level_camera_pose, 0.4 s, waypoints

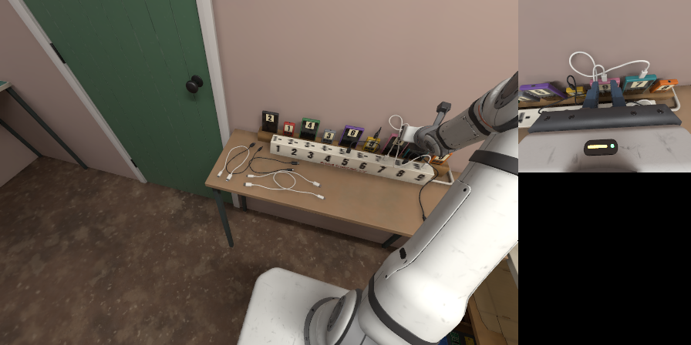R 528 515 582, 23 60 77, 96 -1 -29, 21. Base. Camera 705, 0 78 62, 100 0 0
R632629395523560577596499471021 B500500500

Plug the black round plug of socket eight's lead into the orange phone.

R628623374540575552591476465026
